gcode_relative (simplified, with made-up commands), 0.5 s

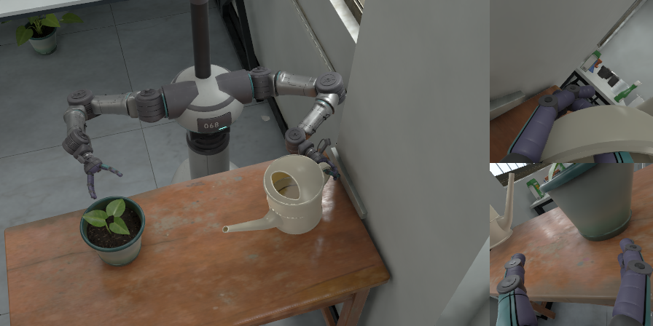R 278 -366 87, 92 36 -18, 27 -88 -39, 83, tips 0 -50 96, 8 49 97, -8 49 97. L 474 264 147, 92 40 1, 33 -76 56, 0, tips 0 -11 88, 8 14 88, -8 5 92. Camera 1399 -293 1543, -59 18 -79, 28 96 1

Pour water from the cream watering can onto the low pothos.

T2 G91 G1 X15.0 Y-73.9 Z23.3 A2.1 B0.5 C-11.2 S0.0
